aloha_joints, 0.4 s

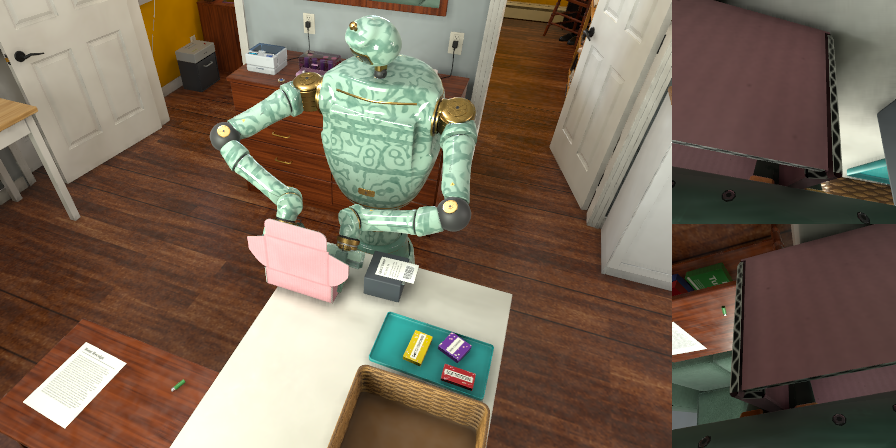R joints 84 39 -116 112 44 -76 122, 506 -168 31, 62 1 -78, -1 100 0, 9. L joints 74 19 -103 102 51 -94 127, 506 42 31, 63 1 -78, -2 100 0, 9. Torso joints 327. Base. Camera 1352 415 1088, -69 -30 -66, -40 92 -1
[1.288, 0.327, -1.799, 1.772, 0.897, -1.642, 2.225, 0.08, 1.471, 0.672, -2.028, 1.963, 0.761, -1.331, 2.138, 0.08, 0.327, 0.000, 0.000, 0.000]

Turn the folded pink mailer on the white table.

[1.290, 0.326, -1.801, 1.770, 0.908, -1.646, 2.233, 0.26, 1.466, 0.672, -2.028, 1.961, 0.754, -1.346, 2.150, 0.22, 0.328, 0.000, 0.000, 0.000]
